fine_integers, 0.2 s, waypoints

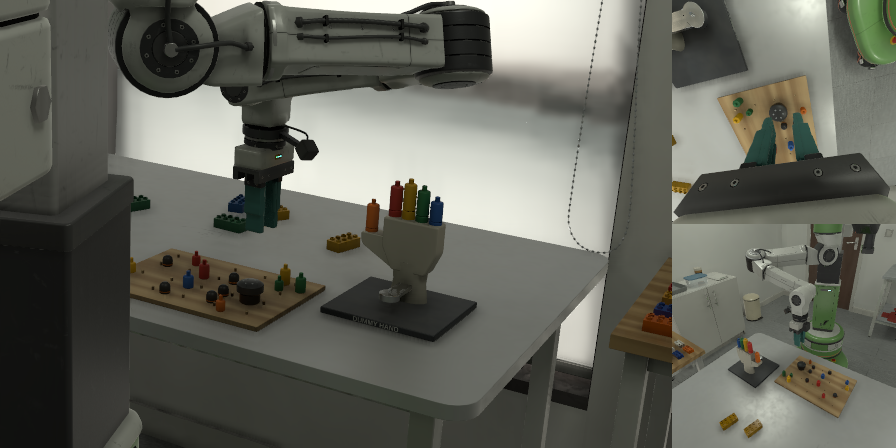R 713 -46 156, 0 0 -100, -92 38 0, 26. Base. Camera -857 -366 651, 95 12 -29, 15 -99 6
71289,-4605,15583,-17466,26109,-46,2649,0,0,0

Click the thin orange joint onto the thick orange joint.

70170,-1554,11649,-17716,25989,79,2649,5,7,1
